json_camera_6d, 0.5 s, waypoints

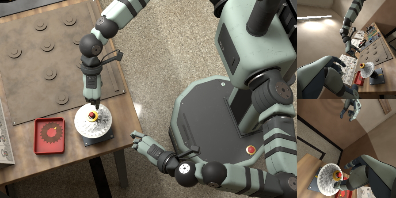R -164 -2 1486, -1 37 93, -5 93 -37, 30, tips 12 9 106, 13 67 108, 6 37 61, -8 34 54. L -22 136 1380, -39 5 92, 69 68 25, 38, tips 13 -5 96, 13 -75 97, 5 -36 62, -8 -34 56. Base. Camera 2453, 1 -37 -93
{"right": {"position": [-0.164, -0.002, 1.486], "rotation": [0.999, 0.048, -0.004, -0.046, 0.930, -0.366], "gripper": 0.030, "thumb": [0.012, 0.009, 0.106], "index": [0.013, 0.067, 0.108], "middle": [0.006, 0.037, 0.061], "ring": [-0.008, 0.034, 0.054]}, "left": {"position": [-0.022, 0.136, 1.380], "rotation": [0.612, -0.732, 0.299, 0.689, 0.679, 0.252], "gripper": 0.038, "thumb": [0.013, -0.005, 0.096], "index": [0.013, -0.075, 0.097], "middle": [0.005, -0.036, 0.062], "ring": [-0.008, -0.034, 0.056]}, "base": [0.000, 0.000, 0.000]}

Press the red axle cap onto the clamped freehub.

{"right": {"position": [-0.108, -0.085, 1.476], "rotation": [0.999, 0.045, -0.006, -0.044, 0.930, -0.365], "gripper": 0.046, "thumb": [0.012, -0.002, 0.104], "index": [0.013, 0.080, 0.106], "middle": [0.005, 0.037, 0.062], "ring": [-0.008, 0.033, 0.055]}, "left": {"position": [-0.022, 0.136, 1.380], "rotation": [0.612, -0.732, 0.299, 0.690, 0.679, 0.251], "gripper": 0.038, "thumb": [0.013, -0.005, 0.095], "index": [0.013, -0.075, 0.097], "middle": [0.005, -0.036, 0.062], "ring": [-0.008, -0.034, 0.056]}, "base": [0.000, 0.000, 0.000]}
